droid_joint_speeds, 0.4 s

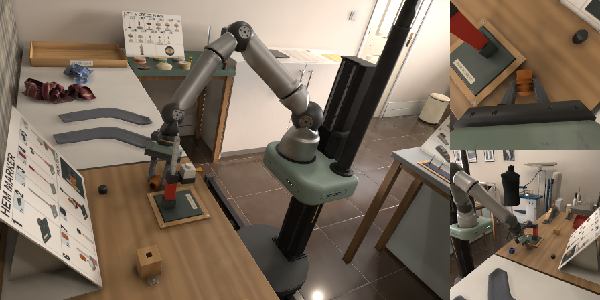R joints 44 49 45 107 -14 21 -52, 603 -7 820, 31 38 -87, 77 -64 0, 34. Torso joints 467. Camera 860 795 1471, -45 -73 -51, -89 44 16

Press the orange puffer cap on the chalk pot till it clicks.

[-0.31, -0.44, -0.18, 0.04, -0.13, 0.25, 0.15, 0.78, 0.000]
